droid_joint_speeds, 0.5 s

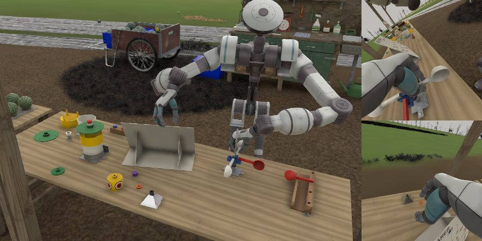R joints 58 57 -23 111 40 -89 79, 746 -421 342, 26 27 -93, 70 -71 -1, 50, tips 21 23 153, 30 93 154, 6 93 154. L joints 82 36 -82 104 96 -57 -42, 552 -53 109, -8 -5 -100, 19 98 -7, 7, tips 21 -45 153, 29 -72 155, 5 -73 154. Torso joints 509. Base. Camera 2161 -46 1085, -87 -19 -45, -22 98 1

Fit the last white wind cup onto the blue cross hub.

[0.00, 0.00, 0.00, 0.00, 0.00, 0.00, 0.00, 0.58, 0.000, 0.000, 0.000, 0.000, 0.000, 0.000, 0.000, 0.000, 0.000, 0.00, 0.00, 0.00, 0.00, 0.00, 0.00, 0.00, 0.87, 0.000, 0.027, 0.005, -0.002, -0.025, 0.003, -0.001, -0.018, 0.002, 0.000, 0.000, 0.000, 0.000]
